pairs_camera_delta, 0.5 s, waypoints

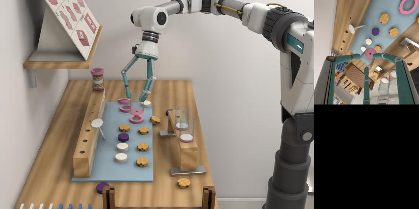R -69 -25 1578, -21 98 0, 97 20 16, 48, tips 0 -31 199, 26 15 199, -27 15 199. Base. Camera 868, 1 -90 -43

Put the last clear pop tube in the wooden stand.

position x=+129 y=-9 z=+28 rotation rx=+0.4 ry=-31.6 rz=-15.7 grip=-15 thumb thumb_x=+0 thumb_y=+11 thumb_z=-2 index index_x=-13 index_y=-9 index_z=-4 middle middle_x=+13 middle_y=-10 middle_z=-4 | base forward=+0 left=+0 turn_left=+0.0
